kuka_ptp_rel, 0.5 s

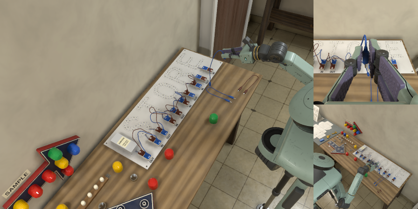R joints 119 98 -47 118 -71 59 12, 594 -294 1166, 90 -1 -43, -1 -100 0, 11. Torso joints 568. Base. Camera 250 716 2102, 39 -49 -78, -84 -54 -8

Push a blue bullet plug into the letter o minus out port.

PTP_REL {A1 0.01, A2 -0.40, A3 1.72, A4 3.01, A5 -1.22, A6 0.68, A7 3.57}
GRIP(9.8)
